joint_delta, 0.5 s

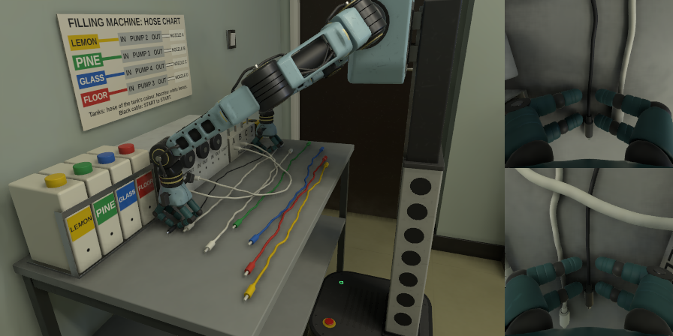R joints 52 31 -84 74 64 -66 43, 480 -161 -7, 0 5 -100, 100 4 0, 14, tips 19 -15 109, 19 15 109, -19 16 109, -19 -16 109. L joints 54 48 -83 43 92 -59 -10, 490 470 -6, -1 -5 -100, -100 2 1, 14, tips 19 15 109, 19 -16 109, -19 -16 109, -19 15 107. Torso joints 802. Base. Camera -59 1178 501, 39 -85 -37, -92 -40 -5

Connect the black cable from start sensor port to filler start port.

R498498500492501504495486t500509500i500491500m500492500r500508500 L496495503488505505491486t500491500i500509500m500509500r500493502 B500500500
